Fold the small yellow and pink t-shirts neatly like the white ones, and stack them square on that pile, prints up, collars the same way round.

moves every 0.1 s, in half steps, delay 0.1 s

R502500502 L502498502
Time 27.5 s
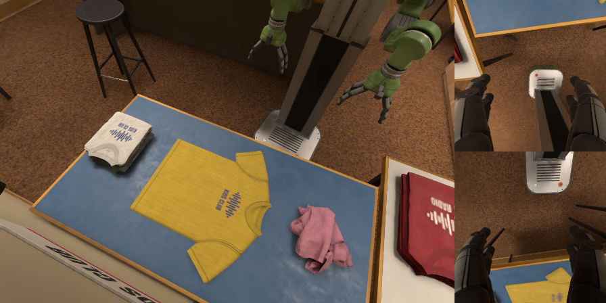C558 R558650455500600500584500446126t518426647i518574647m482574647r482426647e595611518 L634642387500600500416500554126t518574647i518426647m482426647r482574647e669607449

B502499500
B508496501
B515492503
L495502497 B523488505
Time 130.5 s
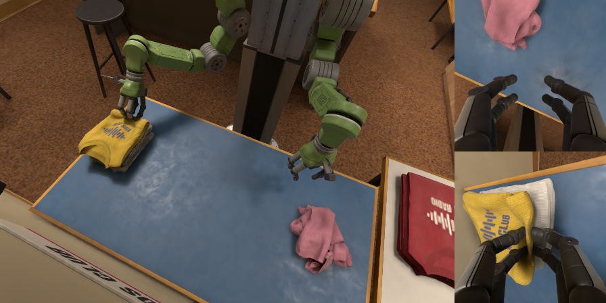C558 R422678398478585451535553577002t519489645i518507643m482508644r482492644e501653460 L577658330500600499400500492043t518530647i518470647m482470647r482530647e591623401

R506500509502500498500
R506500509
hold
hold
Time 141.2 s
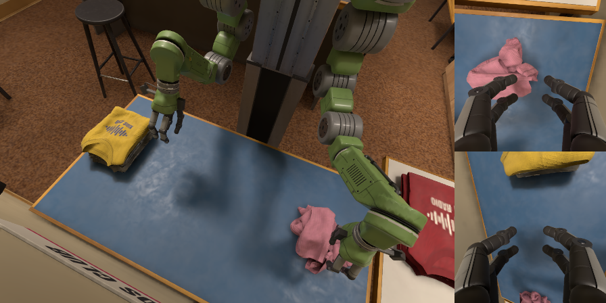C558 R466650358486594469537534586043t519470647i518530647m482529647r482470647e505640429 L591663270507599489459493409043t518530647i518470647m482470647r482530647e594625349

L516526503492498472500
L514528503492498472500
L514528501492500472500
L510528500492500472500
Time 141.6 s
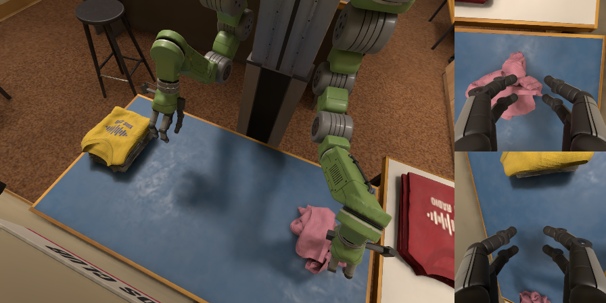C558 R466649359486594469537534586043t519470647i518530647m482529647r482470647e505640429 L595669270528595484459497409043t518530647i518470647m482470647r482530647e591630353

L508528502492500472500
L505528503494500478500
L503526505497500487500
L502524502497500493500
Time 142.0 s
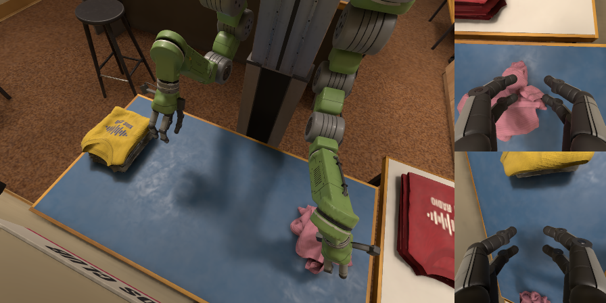C558 R466649359486594469537534586043t519470647i518530647m482529647r482470647e505640429 L597675270544588480459500409043t518530647i518470647m482470647r482530647e589635356

L502524502
L502524500
L502524500
L502524502
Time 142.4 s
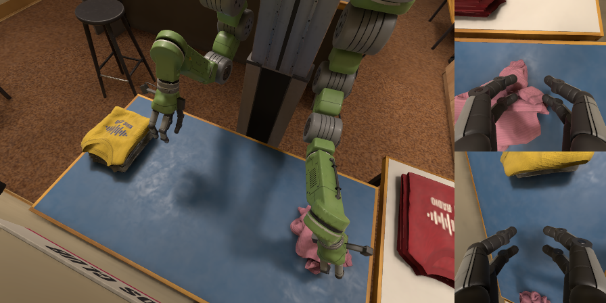C558 R466649359486594469537534586043t519470647i518530647m482529647r482470647e505640429 L597680270545587479458500409043t518530647i518470647m482470647r482530647e588637357

L502522502
L500518502
L500512502
hold
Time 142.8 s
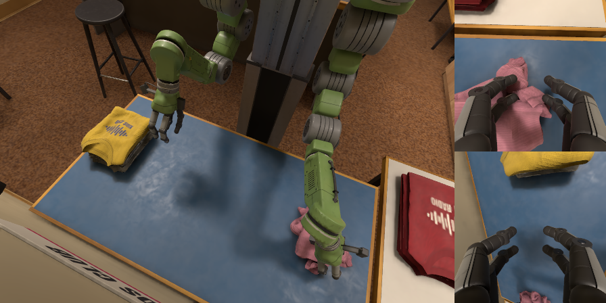C558 R466649359486594469537534586043t519470647i518530647m482529647r482470647e505640429 L597685270545587479459500409043t518530647i518470647m482470647r482530647e589639357

L502500502
hold
Lm500499500
Lt500497500i500503500m500503500r500497500
Lt500495500i500506500m500505500r500495500
Lt500495500
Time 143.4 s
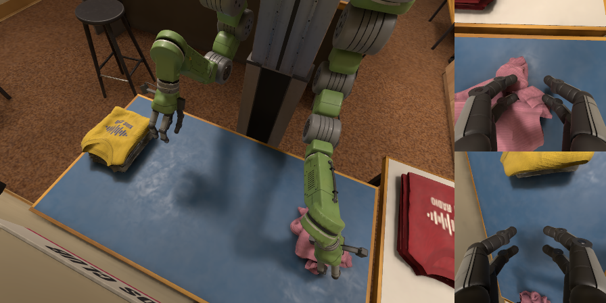C558 R466649359486594469537534586043t519470647i518530647m482529647r482470647e505640429 L597685270545587479458500409041t518529647i518472647m482471647r482528647e589639357

Lt500495500i500506500m500505500r500495500
Lt500495500i500506500m500505500r500495500
Lt500495500i500506500m500505500r500495500
Lt500495500i500506500m500505500r500495500
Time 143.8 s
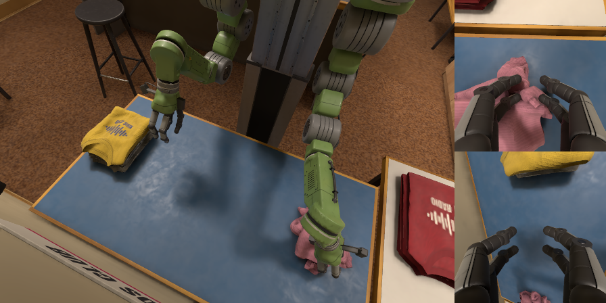C558 R466649359486594469537534586043t519470647i518530647m482529647r482470647e505640429 L597685270545587479458500409027t518522647i518479647m482477647r482522647e589639357

Lt500495500i500506500m500505500r500495500
Lt500495500i500506500m500505500r500495500
Lt500495500i500506500m500505500r500495500
Lt500495500i500506500m500505500r500495500
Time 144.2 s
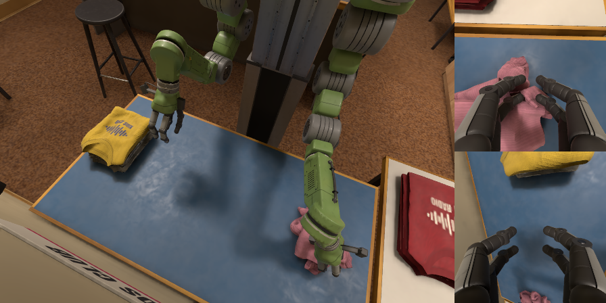C558 R466649359486594469537534586043t519470647i518530647m482529647r482470647e505640429 L597685270545587479458500409014t518516647i518486647m482482647r482517647e589639357

Lt500495500i500506500m500505500r500495500
Lt500495500i500506500m500506500r500495500
Lt500495500i500506500m500506500r500495500
Lt500495500i500506500m500506500r500495500
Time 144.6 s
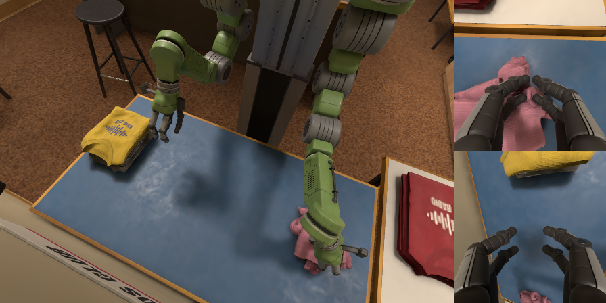C558 R466649359486594469537534586043t519470647i518530647m482529647r482470647e505640429 L597685270545587479458500409001t518509647i518492647m482488647r482511647e589639357

Lt500495500i500506500m500506500r500495500
Lt500494500i500506499m500506500r500495500
Lt500493499m500507499r500494499
Lm500508499r500493499
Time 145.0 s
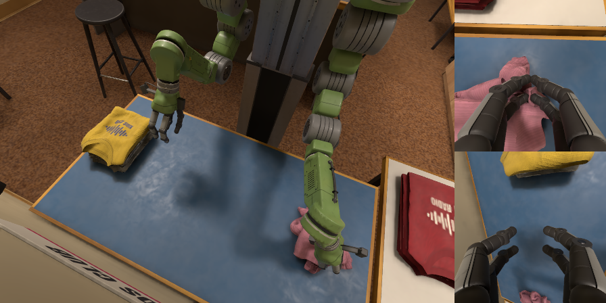C558 R466649359486594469537534586043t519470647i518530647m482529647r482470647e505640429 L597685270545587479458500409000t518507648i518494649m482492648r482508648e589639357

Lt500495498m500506498r500494498
Lt500489495i500517492m500515493r500486493
Lt500480489i500529483m500528484r500473485
Lt500472483i500540472m500539473r500462474
Lt500471481i500542469m500541470r500460471
hold
hold
L502500500
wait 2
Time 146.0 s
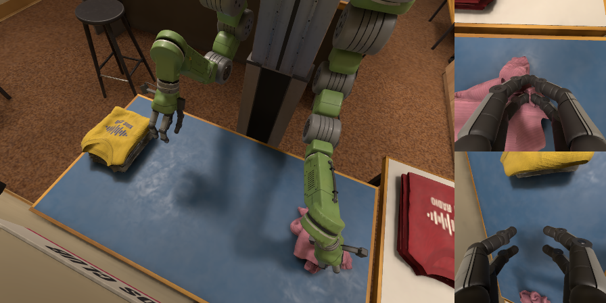C558 R466649359486594469537534586043t519470647i518530647m482529647r482470647e505640429 L597685270545587479458500409000t518503647i518494649m482493648r482508648e589639357

L500498502
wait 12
L500492502
L500482502499498504500
L502472502497500505500
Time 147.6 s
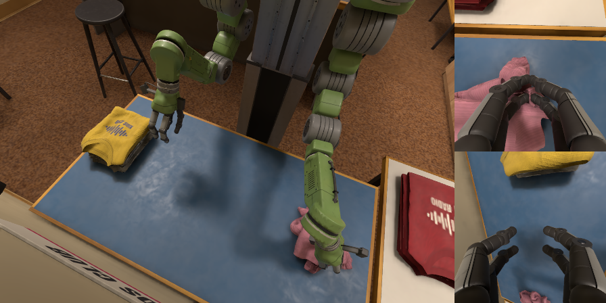C558 R466649359486594469537534586043t519470647i518530647m482529647r482470647e505640429 L597684270545587479458500409000t518503647i518494649m482493648r482508648e589639357

L502466502497500505500
L500460502497500505500
L500456502496500507500
L501456504496500507500
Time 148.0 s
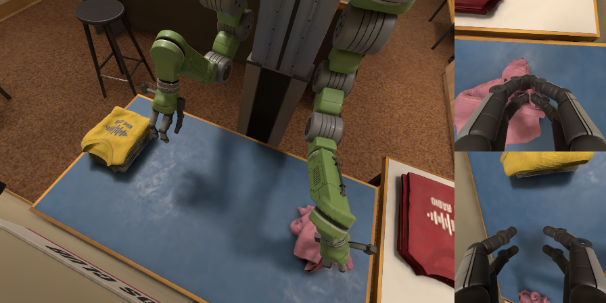C558 R466649359486594469537534586043t519470647i518530647m482529647r482470647e505640429 L597677270541588477459496409000t518503647i518494649m482493648r482508648e589638358

L501454504497498505500
L500450502494500507500
L499448504494500509500
L496444507491502512500
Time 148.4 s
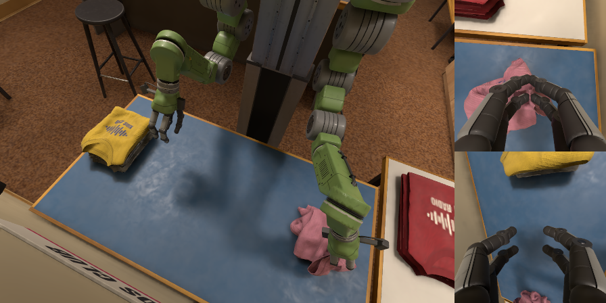C558 R466649359486594469537534586043t519470647i518530647m482529647r482470647e505640429 L597667270536590474459490409000t518503647i518494649m482493648r482508648e590635358

L494440509489502514500
L489438512488502516500
L485436515488502516500
L482432517487504516500
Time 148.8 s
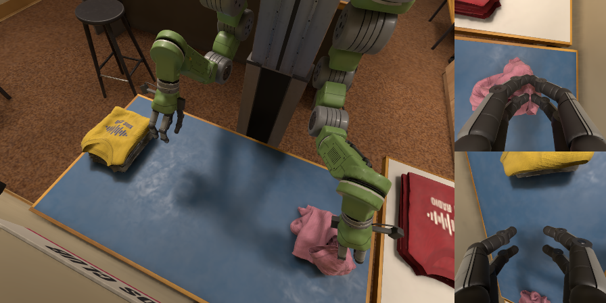C558 R466649359486594469537534586043t519470647i518530647m482529647r482470647e505640429 L594655272526590466459478411000t518503647i518494649m482493648r482508648e592633360

L480432518487504516500
L475430519486502518500
L473430521488502518500
L473432521488502516500m500540471
